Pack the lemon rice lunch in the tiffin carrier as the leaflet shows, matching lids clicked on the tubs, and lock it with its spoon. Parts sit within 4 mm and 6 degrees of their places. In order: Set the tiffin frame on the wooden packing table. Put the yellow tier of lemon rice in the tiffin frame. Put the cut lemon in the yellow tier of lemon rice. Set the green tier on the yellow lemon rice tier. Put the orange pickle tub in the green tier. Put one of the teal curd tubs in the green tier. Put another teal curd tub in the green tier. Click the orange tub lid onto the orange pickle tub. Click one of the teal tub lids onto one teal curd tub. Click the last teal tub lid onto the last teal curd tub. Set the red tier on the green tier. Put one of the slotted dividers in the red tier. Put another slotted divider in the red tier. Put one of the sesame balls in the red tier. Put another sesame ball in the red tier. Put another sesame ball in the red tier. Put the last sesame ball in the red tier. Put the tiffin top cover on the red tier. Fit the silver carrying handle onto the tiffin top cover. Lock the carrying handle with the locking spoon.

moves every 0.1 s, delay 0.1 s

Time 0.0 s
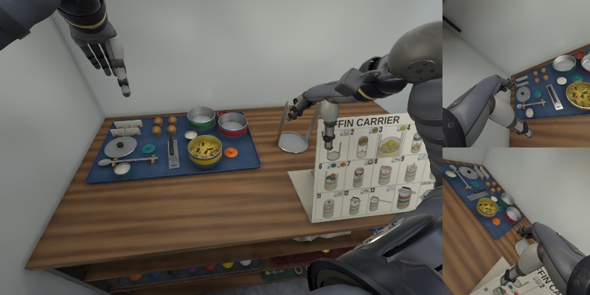C544 R553571337500600500456500590096t515488623i521606624m504606625r487607622l472604602e618578299 L446548354500600500544500410096t515512623i521394624m504394625r487393622l472396602e406530276 E474544

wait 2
Ri501500500r500489501l500498501
Ri502500500m501500500r500458494l502476507
Rm502500500r502436467l506446496
Rm502500500r503448447l507438468
Ri501500500r502475456l504461454
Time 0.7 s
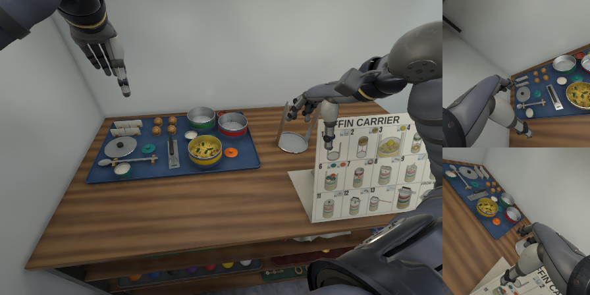C544 R553571337500600500456500590096t515488623i523605624m505606625r488564615l474579609e618578299 L446548354500600500544500410096t515512623i521394624m504394625r487393622l472396602e406530276 E474544

Rl502488462
hold
Rt500501500i500499500m500499500r500501495l501500494
R500495500t500509501i500488501m500491500
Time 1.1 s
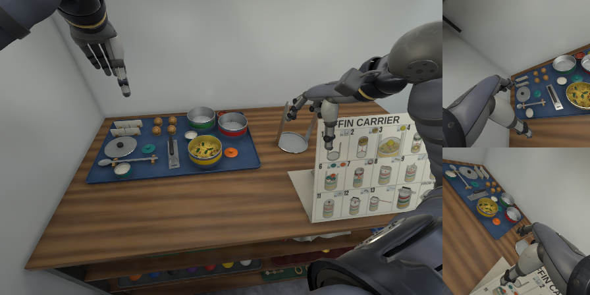C544 R553571337500600500456500590096t515488623i524605624m506606625r490539571l479539562e618578299 L446548354500600500544500410096t515512623i521394624m504394625r487393622l472396602e406530276 E474544

R500488500t500511501i500485501m500488500e507481498
R502483503500503500500t500515501i500487500m500488500e508472498
R505483508499508500500t500513500i500489500m500488500
R509486514499512500500t500513500i500488500m500488500
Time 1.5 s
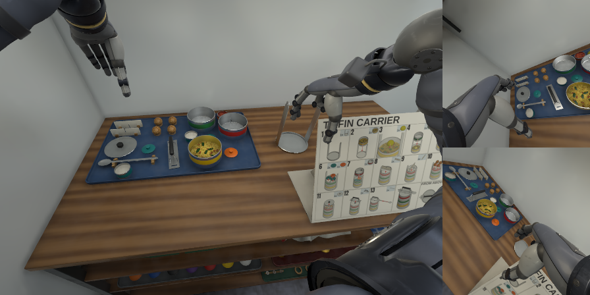C544 R553567338500600500457500590079t515499624i524591625m506595625r490540567l479539560e620572298 L446548354500600500544500410096t515512623i521394624m504394625r487393622l472396602e406530276 E474544

R511490519498516499500t500514500i500487500m500488500
R513494522498518499500t500513500i500488500m500488500
R513496522498518499500t500511500i500489500m500488500
R513498522498519500500t500509500i500495500m500489500
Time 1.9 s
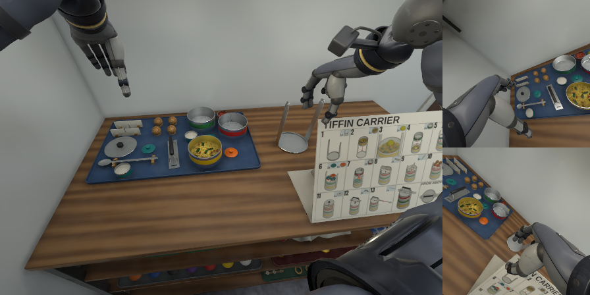C544 R558562345501600497478503598048t515515624i524576625m506581625r490540567l479539560e622562299 L446548354500600500544500410096t515512623i521394624m504394625r487393622l472396602e406530276 E474544

R513499522498519500500t500502500i500496500m500495500
R514501522498518500500t500502500m500496500
R514501521498518500500t500503499i500497499m500498499r500500499
R513501521499519500500t501515496i499492498m500492497r500500497l500501498
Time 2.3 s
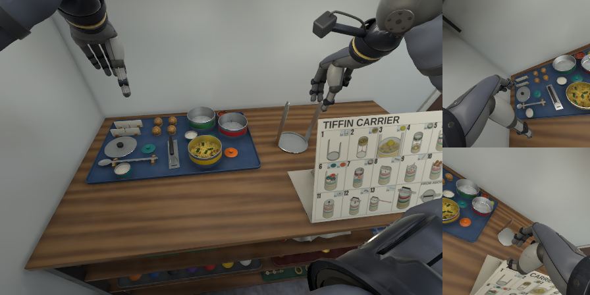C544 R564562356499600493509507599032t515522624i524569625m506570625r490540567l479539560e622552299 L446548354500600500544500410096t515512623i521394624m504394625r487393622l472396602e406530276 E474544

R513502521499519500500t500504499i500498499m500498499r500500499l500501500
R513503521498518500500t501511498i500495499m500494499r500500498l500500498
R513504521498518500500t499493502i501505501m500504502r500500501l500500501
R513503522499518501500
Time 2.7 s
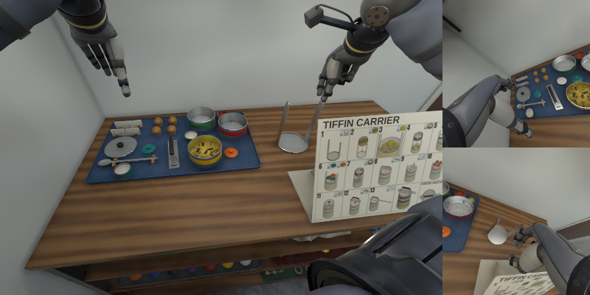C544 R569563364497600491533510594019t515531622i523565624m506566624r490540565l479540559e621545300 L446548354500600500544500410096t515512623i521394624m504394625r487393622l472396602e406530276 E474544

R513504522499518501500
R514504521498518501500
R514505521498518501500
R513505521499518501500
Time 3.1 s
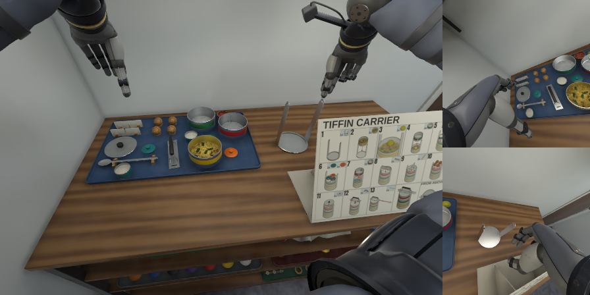C544 R575564373492599489557513581029t515525624i524569625m506569625r490540566l478539559e618535301 L446548354500600500544500410096t515512623i521394624m504394625r487393622l472396602e406530276 E474544

R513506521499518501500
R513506520499518501500
R513507520499518501500
R513507520499518502500
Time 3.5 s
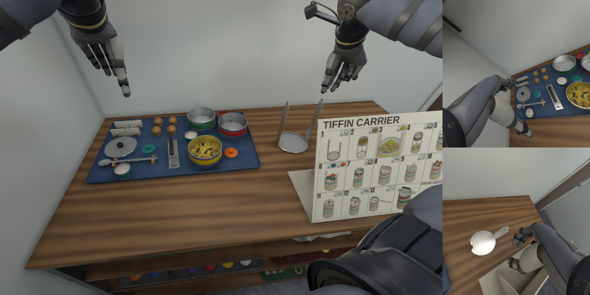C544 R580567382488599490576516563029t514525624i524569625m506569625r490540566l478539559e613527305 L446548354500600500544500410096t515512623i521394624m504394625r487393622l472396602e406530276 E474544

R513508521499518502500
R513509521500518502500
R513510520500518502500
R513511519500517502500
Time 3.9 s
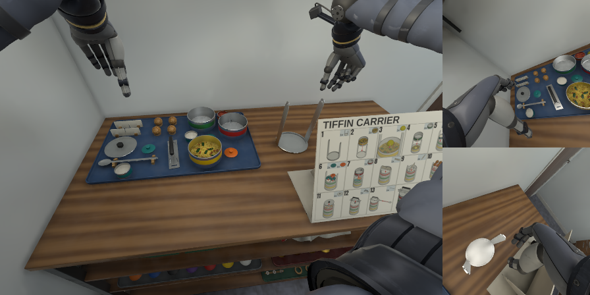C544 R587571393481598493591520537029t514525624i524569625m506569625r490540566l478539559e604523313 L446548354500600500544500410096t515512623i521394624m504394625r487393622l472396602e406530276 E474544

R512513517500515501500
R509514513500512501500
R506513509500509501500
R503509505
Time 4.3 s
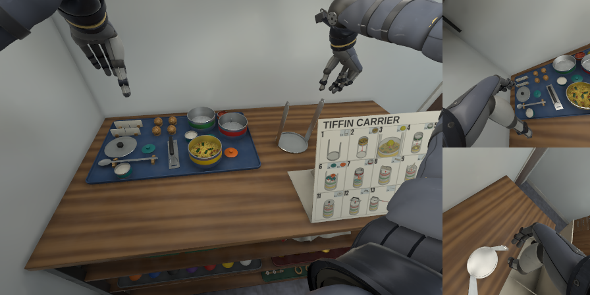C544 R591577399478597496596522517029t514525624i524569625m506569625r490540566l478539559e598523319 L446548354500600500544500410096t515512623i521394624m504394625r487393622l472396602e406530276 E474544

R502504502500501500500
hold
hold
hold
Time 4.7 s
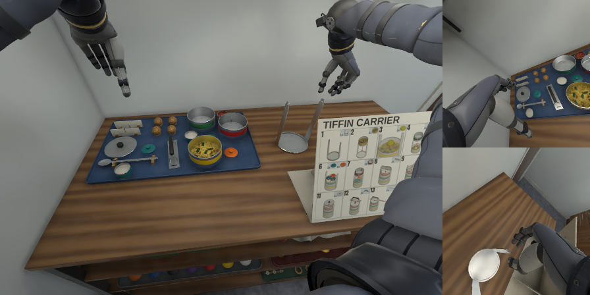C544 R592579401478597497596523515029t514525624i524569625m506569625r490540566l478539559e597524319 L446548354500600500544500410096t515512623i521394624m504394625r487393622l472396602e406530276 E474544

R499501500
R500508499
R500517499
R501523499
R501526500
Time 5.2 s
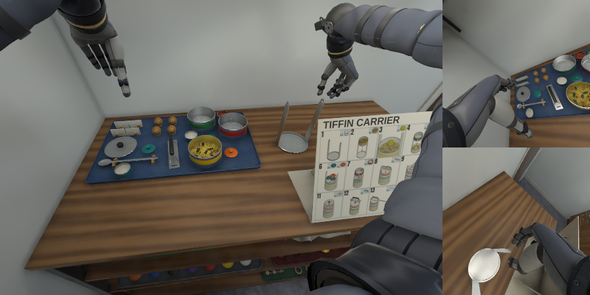C544 R592582400478597497596523515029t514525624i524569625m506569625r490540566l478539559e598525320 L446548354500600500544500410096t515512623i521394624m504394625r487393622l472396602e406530276 E474544

R500527500
R500526500
R500525499
R500524499
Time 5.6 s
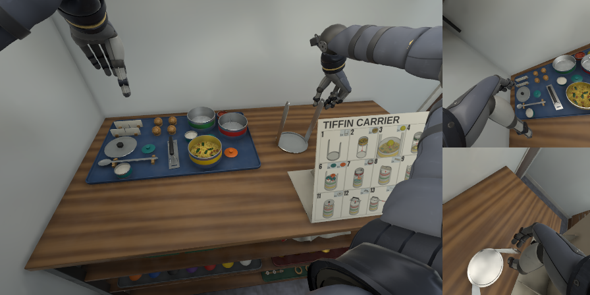C544 R592593400478597496596523515029t514525624i524569625m506569625r490540566l478539559e599529320 L446548354500600500544500410096t515512623i521394624m504394625r487393622l472396602e406530276 E474544

R500519500
R500513500
R500506500
hold
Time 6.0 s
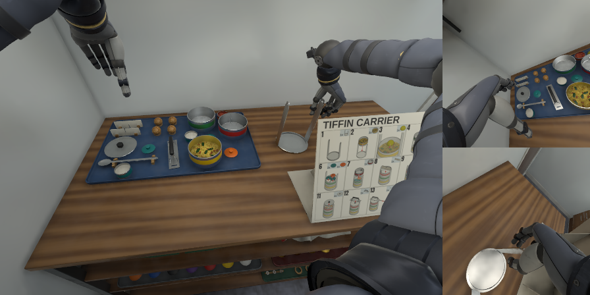C544 R592602400478597496596523515029t514525624i524569625m506569625r490540566l478539559e599531321 L446548354500600500544500410096t515512623i521394624m504394625r487393622l472396602e406530276 E474544

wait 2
R499500500
Rt501505500i500496500m500495500
hold
Rm500495500
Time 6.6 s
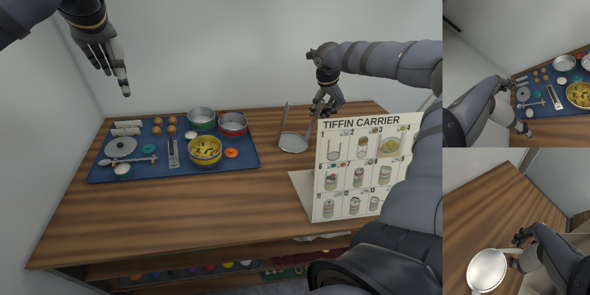C544 R592603400478597497596523515026t515527624i524568625m506567625r490540566l478539559e599532322 L446548354500600500544500410096t515512623i521394624m504394625r487393622l472396602e406530276 E474544

Rt500504500i500496500m500495500
Rm500495500
Rt500503500i500496500m500495500
Rt500503500i500496500m500495500
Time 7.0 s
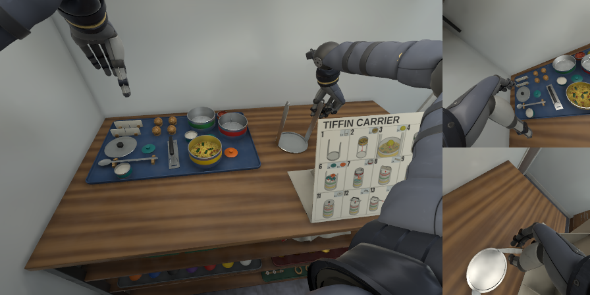C544 R592603400478597497596523515015t515531624i524563625m506561625r490540566l478539559e599532322 L446548354500600500544500410096t515512623i521394624m504394625r487393622l472396602e406530276 E474544

Rt500504500i500496500m500495500
Ri500496500m500495499
Rt500504500i500496500m500495499
Rt500504500i500496500m500499500
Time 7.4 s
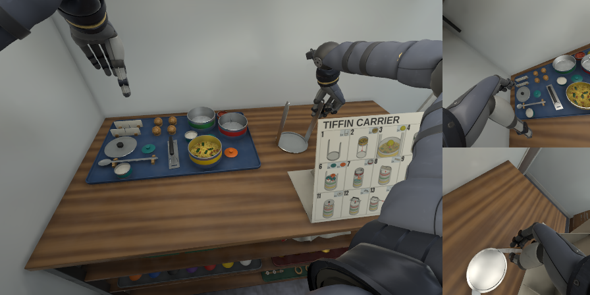C544 R592603400478597497596523515007t515535624i524558625m506556625r490540566l478539559e599532322 L446548354500600500544500410096t515512623i521394624m504394625r487393622l472396602e406530276 E474544

Rt500504500i500496500
Rt500504500i500496500
Rt500504500i500495500
Rt500507498i499497499m500495498
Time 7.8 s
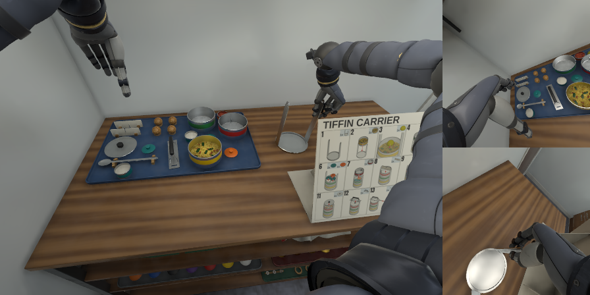C544 R592603400478597497596523515001t515539625i524555626m506555626r490540566l478539559e599532322 L446548354500600500544500410096t515512623i521394624m504394625r487393622l472396602e406530276 E474544

Rt502524488i496489494m499487493r500500498l501500498
Rt505538477i495481490m499481489r500500497
Rt507541473i495479488m499480487l501500497
Rt507540474r500500497
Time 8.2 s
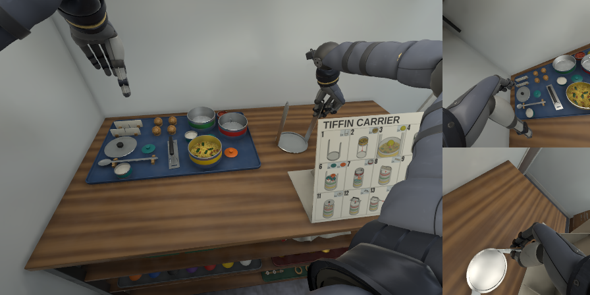C544 R592603400478597497596522515000t515541623i521553625m505553624r490540563l479540557e599532322 L446548354500600500544500410096t515512623i521394624m504394625r487393622l472396602e406530276 E474544

Ri498479489r500500497l501500498
Rl500500498
Rr500500497l500500498
R500495500
